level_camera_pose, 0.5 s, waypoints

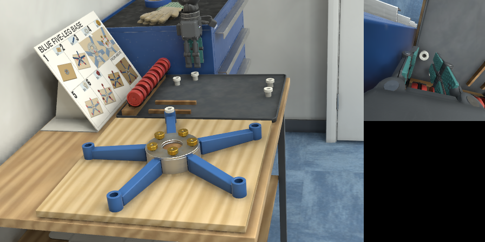R -14 577 1750, 0 100 0, -26 0 -97, 38. Base. Camera 657, -4 42 91, 99 10 0
R497644687500600500474500403038 B500500500

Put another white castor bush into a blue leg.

R495654688500600500474500403038
